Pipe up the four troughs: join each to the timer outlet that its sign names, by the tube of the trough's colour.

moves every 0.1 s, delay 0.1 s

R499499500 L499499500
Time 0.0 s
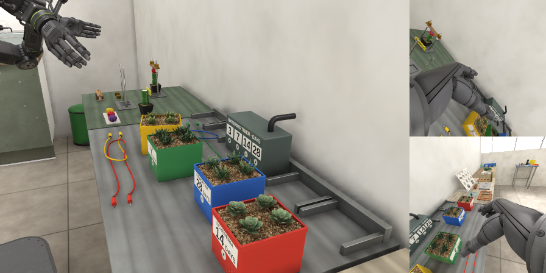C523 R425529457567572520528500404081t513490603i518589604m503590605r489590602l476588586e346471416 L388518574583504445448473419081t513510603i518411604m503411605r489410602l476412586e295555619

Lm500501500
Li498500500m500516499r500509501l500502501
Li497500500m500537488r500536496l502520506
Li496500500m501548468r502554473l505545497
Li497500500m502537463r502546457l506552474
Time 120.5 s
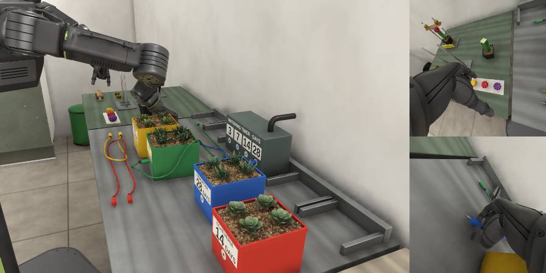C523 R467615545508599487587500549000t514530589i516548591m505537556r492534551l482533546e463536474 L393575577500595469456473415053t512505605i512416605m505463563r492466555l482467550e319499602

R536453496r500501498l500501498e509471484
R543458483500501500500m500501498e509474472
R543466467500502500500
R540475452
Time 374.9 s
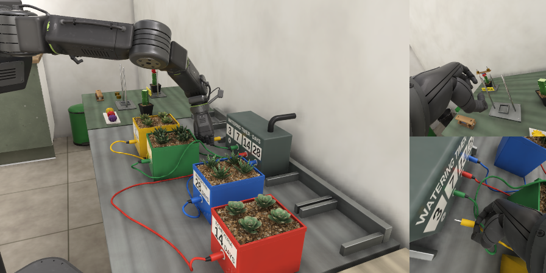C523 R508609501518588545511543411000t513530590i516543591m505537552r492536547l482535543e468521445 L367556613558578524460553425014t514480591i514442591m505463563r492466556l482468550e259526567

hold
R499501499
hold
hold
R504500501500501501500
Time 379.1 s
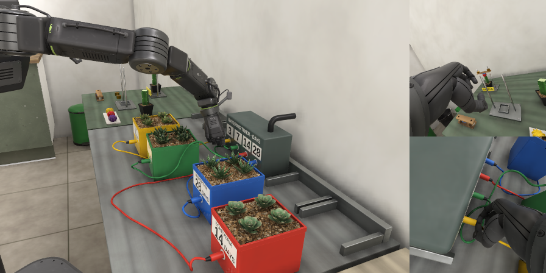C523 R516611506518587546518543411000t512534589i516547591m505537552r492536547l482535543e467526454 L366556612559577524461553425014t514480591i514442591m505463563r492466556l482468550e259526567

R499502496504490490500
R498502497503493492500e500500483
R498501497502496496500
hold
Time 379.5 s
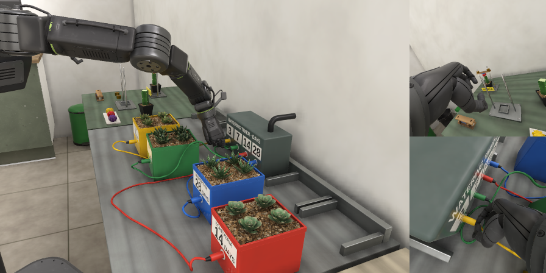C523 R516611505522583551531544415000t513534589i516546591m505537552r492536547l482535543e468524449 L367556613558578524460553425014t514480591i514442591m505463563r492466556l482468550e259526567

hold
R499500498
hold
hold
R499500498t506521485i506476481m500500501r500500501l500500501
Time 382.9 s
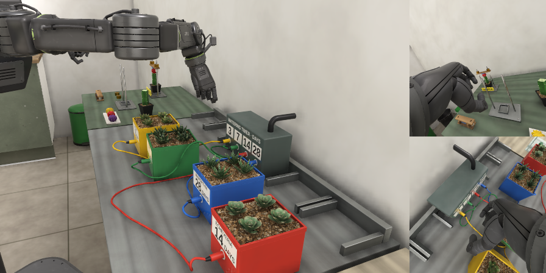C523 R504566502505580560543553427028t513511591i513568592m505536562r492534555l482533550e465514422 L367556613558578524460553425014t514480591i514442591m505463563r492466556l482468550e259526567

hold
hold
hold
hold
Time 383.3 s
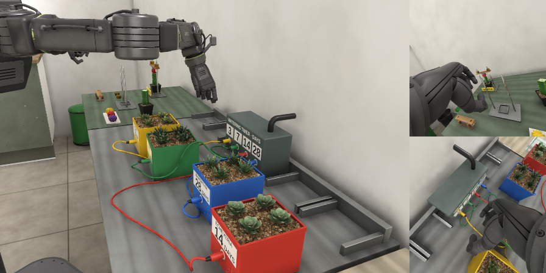C523 R504566502505580560543553427028t513511591i513568592m505536562r492534555l482533550e465514422 L367556613558578524460553425014t514480591i514442591m505463563r492466556l482468550e259526567

done
